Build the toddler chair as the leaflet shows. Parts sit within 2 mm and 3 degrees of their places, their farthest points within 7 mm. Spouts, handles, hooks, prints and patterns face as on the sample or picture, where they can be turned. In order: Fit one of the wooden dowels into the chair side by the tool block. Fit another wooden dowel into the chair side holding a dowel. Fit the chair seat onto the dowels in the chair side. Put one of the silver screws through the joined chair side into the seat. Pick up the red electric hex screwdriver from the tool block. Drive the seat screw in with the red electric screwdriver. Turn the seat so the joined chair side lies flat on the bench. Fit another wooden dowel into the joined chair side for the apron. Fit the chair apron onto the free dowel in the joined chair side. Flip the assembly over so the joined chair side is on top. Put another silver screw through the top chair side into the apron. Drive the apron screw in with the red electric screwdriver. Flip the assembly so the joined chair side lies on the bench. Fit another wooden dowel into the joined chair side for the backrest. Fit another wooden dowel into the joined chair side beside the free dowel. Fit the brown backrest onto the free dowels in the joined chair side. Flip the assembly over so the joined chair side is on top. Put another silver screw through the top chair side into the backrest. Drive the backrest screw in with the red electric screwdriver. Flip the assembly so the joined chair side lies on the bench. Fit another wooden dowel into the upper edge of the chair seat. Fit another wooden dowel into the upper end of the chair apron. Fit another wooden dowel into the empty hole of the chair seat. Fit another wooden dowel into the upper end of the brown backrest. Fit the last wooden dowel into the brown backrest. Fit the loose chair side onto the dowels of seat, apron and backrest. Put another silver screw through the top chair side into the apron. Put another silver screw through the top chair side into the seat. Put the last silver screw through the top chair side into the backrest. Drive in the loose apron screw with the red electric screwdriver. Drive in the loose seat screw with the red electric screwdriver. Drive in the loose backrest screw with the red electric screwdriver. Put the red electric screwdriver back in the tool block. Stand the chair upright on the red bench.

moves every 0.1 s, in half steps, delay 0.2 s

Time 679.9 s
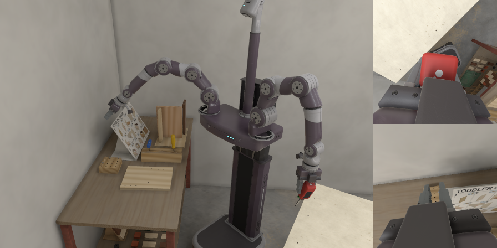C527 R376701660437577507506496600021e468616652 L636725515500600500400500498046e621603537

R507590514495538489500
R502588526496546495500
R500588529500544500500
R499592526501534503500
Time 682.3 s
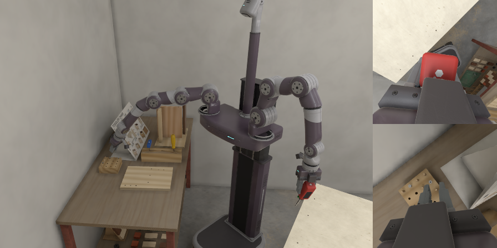C527 R377761663457587525550500586021e453664648 L636725515500600500400500498046e621603537

R500522500
R501532498
R501536498
R500536500
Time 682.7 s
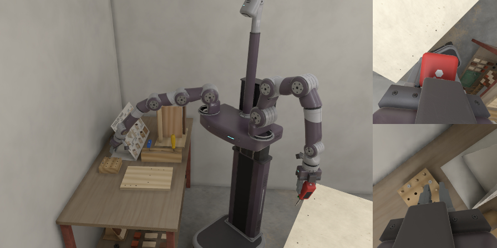C527 R377764663457587525551500586021e454668648 L636725515500600500400500498046e621603537

R500528500
R502522501
R502514501
R502508501
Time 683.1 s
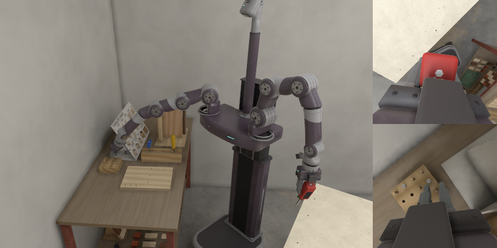C527 R377772663457587525551500586021e456679648 L636725515500600500400500498046e621603537

hold
hold
hold
R502498501500500500479
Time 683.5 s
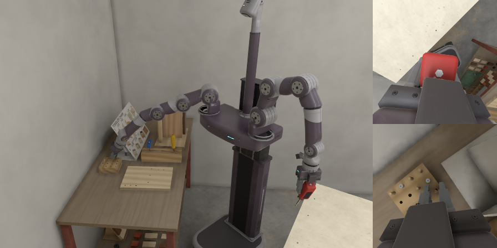C527 R377774663457587525551500586021e458683648 L636725515500600500400500498046e621603537

hold
hold
hold
hold
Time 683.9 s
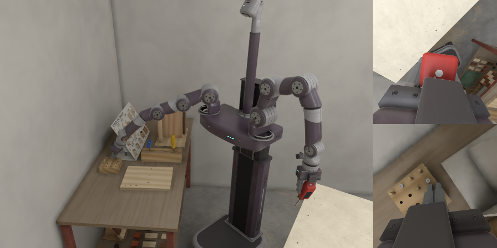C527 R377774663457587525551500586006e458683648 L636725515500600500400500498046e621603537

hold
R499492502
R499482502
R502464501
R502444501
R502422501
R502404501
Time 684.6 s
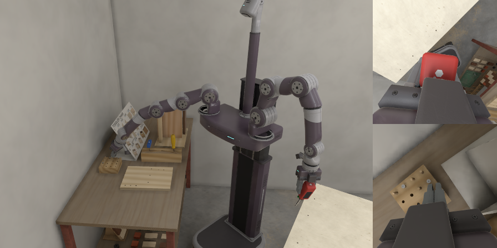C527 R377770663457586525550500586006e456676648 L636725515500600500400500498046e621603537

R503390502
R505386503
R509386508
R513388513
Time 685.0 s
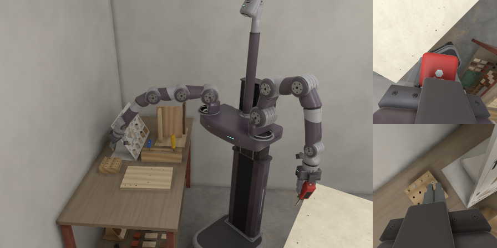C527 R377751663456586525550500586006e453654648 L636725515500600500400500498046e621603537

R519390522
R525392531
R531396537500498500500
R536400543
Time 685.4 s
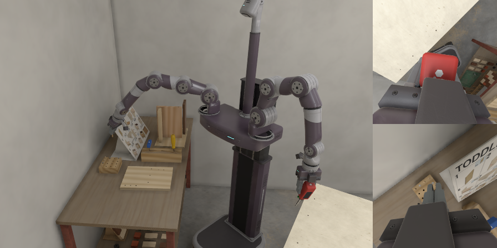C527 R379729665456586525550500586006e456631649 L636725515500600500400500498046e621603537

R541408551499498497500
R544420556499498497500
R553442564
R561464574501498498500
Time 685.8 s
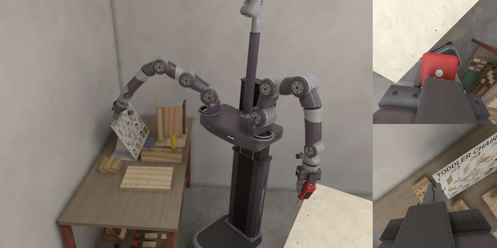C527 R385707673456586525549500587006e466612654 L636725515500600500400500498046e621603537

R566482582501496498500
R569494587498496499500
R573498589498496499500
R573498589500496500500
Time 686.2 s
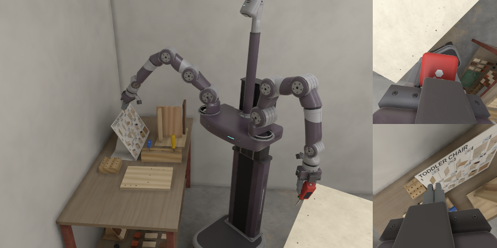C527 R399696690456586524547500588006e475601662 L636725515500600500400500498046e621603537

R571498588500496500500
R571498588500496500500
R573500589501494498500
R571500588501494498500
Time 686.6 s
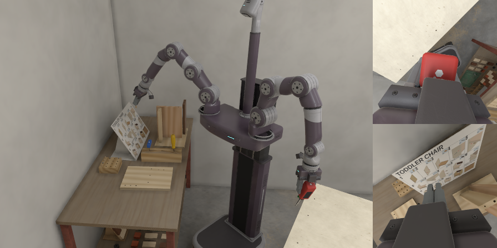C527 R413696707455586522545501589006e484597673 L636725515500600500400500498046e621603537

R571504588502496501500
R571510585502496501500
R569516584
R565522579501496498500
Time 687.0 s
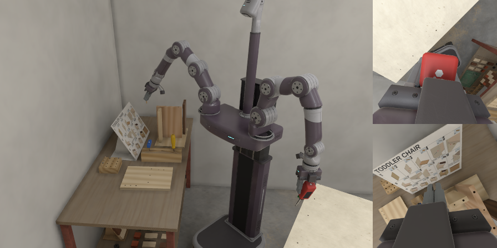C527 R431696729454587520541501591006e493597684 L636725515500600500400500498046e621603537

R554530567
R542534552503498499500
R525528531
R513518513
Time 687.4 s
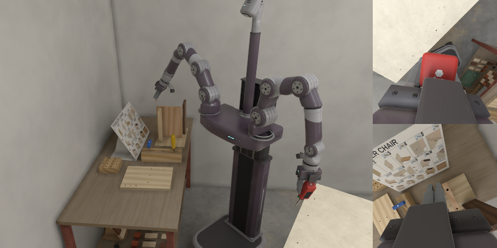C527 R444700744454587519539501592006e500603695 L636725515500600500400500498046e621603537

R504508505500500500500
hold
R499500497
hold
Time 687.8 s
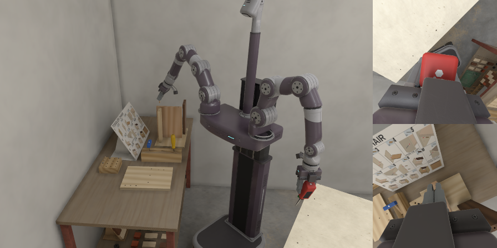C527 R449706751454586519538500592006e501607699 L636725515500600500400500498046e621603537

hold
R498502499
R498508499499500497500
R498514499498500496500
R498518499498500496500
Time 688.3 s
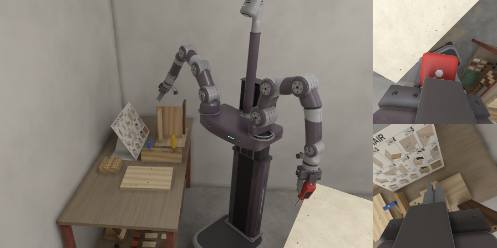C527 R449707751454587519538500592006e501607699 L636725515500600500400500498046e621603537

R498520499498500496500
R498520499
R498518499498500499500
R500514500
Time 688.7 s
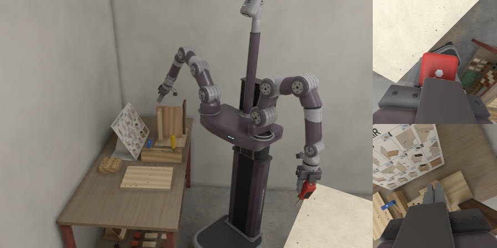C527 R449711751456588517538501592006e499609700 L636725515500600500400500498046e621603537

R500510500
R501514498
R501516498
hold
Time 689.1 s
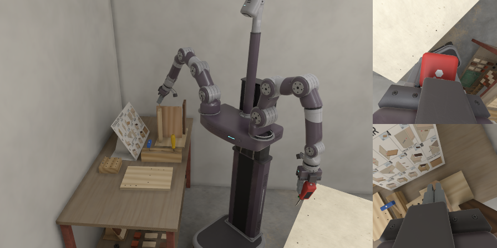C527 R449712751456588517538501592006e499611702 L636725515500600500400500498046e621603537

hold
hold
R499514497
R499510497
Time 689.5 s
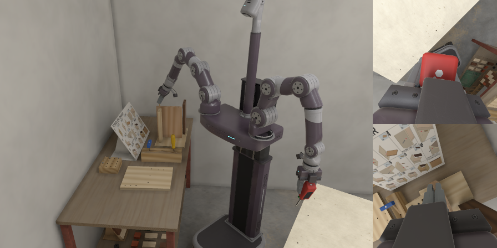C527 R449712751456588517538501592006e499611702 L636725515500600500400500498046e621603537

R499504497
R499498497
R499494497
R499492497
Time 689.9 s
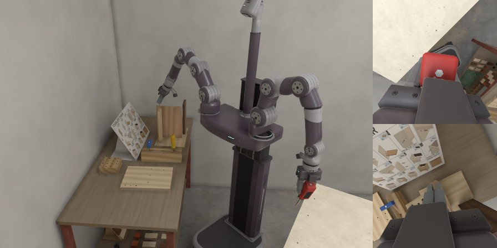C527 R449712751456588517538501592006e499611701 L636725515500600500400500498046e621603537

hold
hold
hold
hold
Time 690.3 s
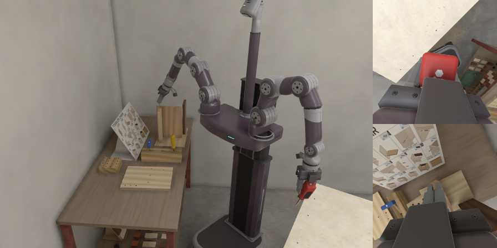C527 R449712751457589517538501592006e499610701 L636725515500600500400500498046e621603537

hold
hold
R499500497
hold
hold
R498498499
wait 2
R501500498
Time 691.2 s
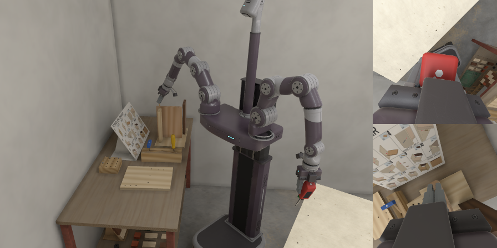C527 R449712750457589517538501592006e499610701 L636725515500600500400500498046e621603537

R501502498
R501504498
R501506498
R501508498
R501510498
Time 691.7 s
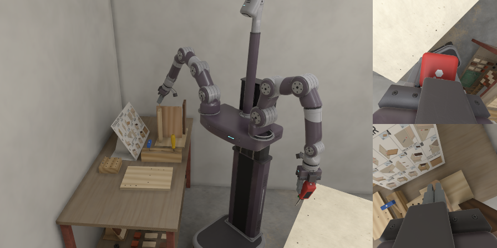C527 R449712750457589517538501592006e499611701 L636725515500600500400500498046e621603537

R501514498
R500516500
R498518499
R498518499
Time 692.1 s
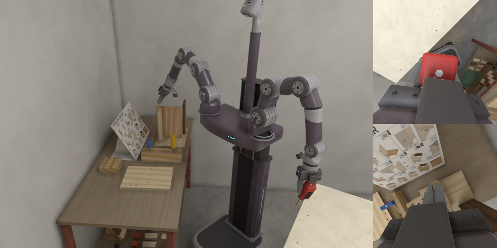C527 R449712750456588517538501592006e499611701 L636725515500600500400500498046e621603537

hold
hold
R498514499
R498512499
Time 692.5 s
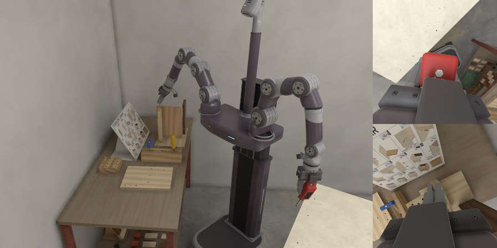C527 R449712750456588517538501592006e499611701 L636725515500600500400500498046e621603537

R498506499
R498500499
R498496499
R498494499
